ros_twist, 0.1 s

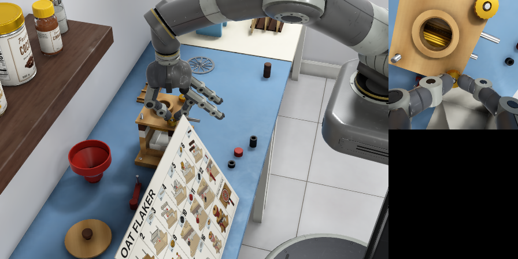R 554 120 179, -1 -1 -100, -91 -41 1, 4, tips 0 -12 172, 30 126 155, 0 16 177, -30 126 156. Base. Camera 89 1090 1098, 28 -68 -67, -93 -38 -1

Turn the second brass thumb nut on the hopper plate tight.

twist: {linear: {x: -0.004, y: -0.003, z: 0.021}, angular: {x: 0.00, y: 0.00, z: 0.00}}
gripper: {position: 0.010}
thumb: {thumb_x: 0.000, thumb_y: -0.016, thumb_z: -0.001}
index: {index_x: 0.000, index_y: 0.000, index_z: 0.000}
middle: {middle_x: 0.000, middle_y: 0.017, middle_z: 0.000}
ring: {ring_x: 0.000, ring_y: 0.000, ring_z: 0.000}
cmd_vel: {linear: {x: 0.001, y: 0.000}, angular: {z: 0.01}}
